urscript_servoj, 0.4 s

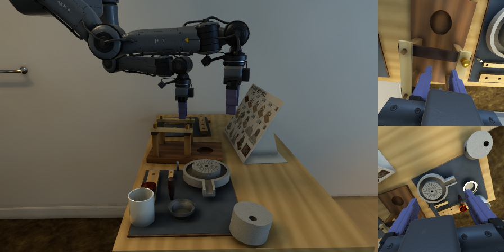R joints 39 -8 -10 58 2 -98 10, 631 -119 314, 0 0 -100, 0 -100 0, 94. L joints -3 2 -17 98 8 -95 16, 402 149 194, 0 0 -100, 13 -99 0, 37. Torso joints 720. Base. Camera 700 -951 528, -23 92 -32, 97 24 -1
servoj([0.6893, -0.1361, -0.1707, 1.0092, 0.0357, -1.7099, 0.1825]) # right
rq_move(0) # right
servoj([-0.0506, 0.0287, -0.3021, 1.7147, 0.1481, -1.6558, 0.2842]) # left
rq_move(154) # left
set_torso([0.720])
set_base([0.000, 0.000, 0.0000])

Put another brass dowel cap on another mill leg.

servoj([0.6881, -0.1389, -0.1720, 1.0087, 0.0368, -1.7086, 0.1842]) # right
servoj([-0.0512, 0.0322, -0.3012, 1.7158, 0.1483, -1.6586, 0.2848]) # left
set_base([-0.001, 0.004, 0.0000])
